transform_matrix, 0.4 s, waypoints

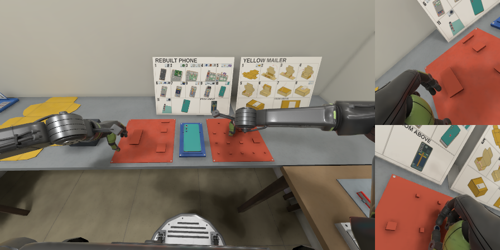R 517 -204 6, 2 -1 -100, 94 -33 2, 2, tips 18 33 107, 19 57 108, 7 43 69, -10 41 61, -22 40 55. L 402 289 62, 0 -1 -100, -100 -4 0, 54, tips 15 -12 125, 23 -82 126, 7 -81 125, -10 -41 66, -22 -39 60. Base. Camera 102 3 486, 69 2 -73, 3 -100 0
right matrix: 0.330 0.944 0.021 0.517 0.944 -0.330 -0.008 -0.204 0.000 0.023 -1.000 0.006; gripper: 0.002; thumb: 0.018 0.033 0.107; index: 0.019 0.057 0.108; middle: 0.007 0.043 0.069; ring: -0.010 0.041 0.061; little: -0.022 0.040 0.055
left matrix: 0.042 -0.999 0.001 0.402 -0.999 -0.042 -0.006 0.289 0.006 0.000 -1.000 0.062; gripper: 0.054; thumb: 0.015 -0.012 0.125; index: 0.023 -0.082 0.126; middle: 0.007 -0.081 0.125; ring: -0.010 -0.041 0.066; little: -0.022 -0.039 0.060
base: 0.000 0.000 0.000

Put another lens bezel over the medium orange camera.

right matrix: 0.447 0.894 0.020 0.519 0.895 -0.447 -0.009 -0.150 0.001 0.022 -1.000 0.030; gripper: 0.000; thumb: 0.018 0.037 0.105; index: 0.019 0.054 0.107
left matrix: 0.042 -0.999 0.000 0.402 -0.999 -0.042 -0.006 0.289 0.006 0.000 -1.000 0.062; thumb: 0.015 -0.013 0.125; index: 0.023 -0.081 0.126; middle: 0.007 -0.082 0.125; little: -0.021 -0.039 0.060
